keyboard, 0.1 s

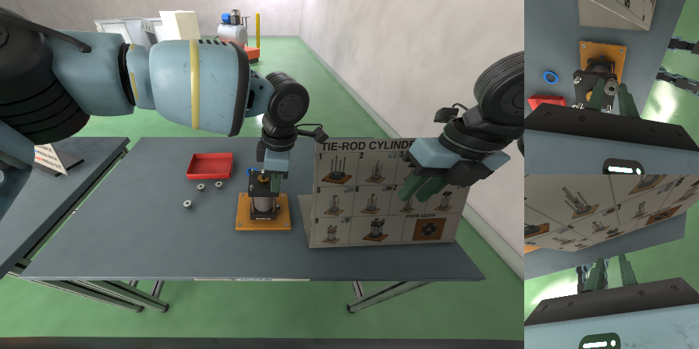R 311 282 224, -1 100 0, 100 1 -7, 26. L 34 326 297, 0 100 0, -12 0 -99, 25. Base. Head 0 45. Camera 502, 0 71 71, 100 0 0

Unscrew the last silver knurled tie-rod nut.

L> x7
